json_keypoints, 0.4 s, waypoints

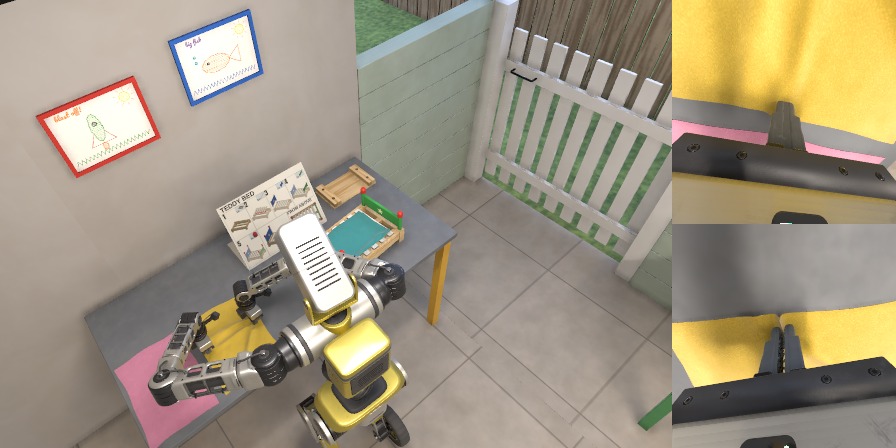R 428 143 14, 1 1 -100, -99 -11 -1, 4. L 420 342 24, 0 0 -100, -100 -3 0, 0. Base. Camera -584 335 1606, 57 -34 -75, -59 -81 -7
{"right": {"points": [427.1, 141.9, 134.0, 439.9, 144.0, 14.1, 416.1, 141.3, 13.9]}, "left": {"points": [420.4, 341.7, 144.2, 410.4, 341.3, 24.2, 430.4, 341.9, 24.2]}, "base": [0.0, 0.0, 0.000]}

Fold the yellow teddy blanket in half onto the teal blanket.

{"right": {"points": [427.9, 142.4, 132.6, 440.3, 143.6, 12.6, 416.3, 140.7, 12.6]}, "left": {"points": [422.8, 341.7, 144.9, 387.3, 340.7, 25.0, 457.7, 342.4, 24.8]}, "base": [0.1, 0.0, 0.000]}
